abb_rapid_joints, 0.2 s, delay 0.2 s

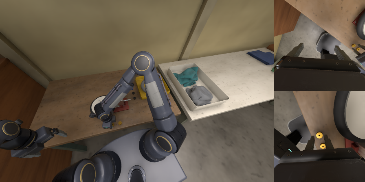R joints -19 57 35 115 -61 51 28, 294 63 842, 0 0 -100, 94 -34 0, 33. L joints 0 -14 -17 129 -27 62 16, 252 338 991, 0 0 -100, 36 -93 0, 110. Torso joints 503. Base. Camera 40 -27 1508, 55 -23 -80, -38 -92 0
T_ROB_R: MoveAbsJ [-19.0,56.6,34.8,114.6,-60.6,51.2,28.2], vmax, fine, tool0;
T_ROB_R: g_MoveTo 33.5;
T_ROB_L: MoveAbsJ [-0.1,-14.5,-17.4,128.5,-26.8,61.6,15.9], vmax, fine, tool0;
T_ROB_L: g_MoveTo 110.0;
Set_torso [503.4];
Set_base [0.0,0.0,0.0];

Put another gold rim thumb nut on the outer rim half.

T_ROB_R: MoveAbsJ [-19.9,59.3,32.2,114.4,-63.5,48.6,30.2], vmax, fine, tool0;
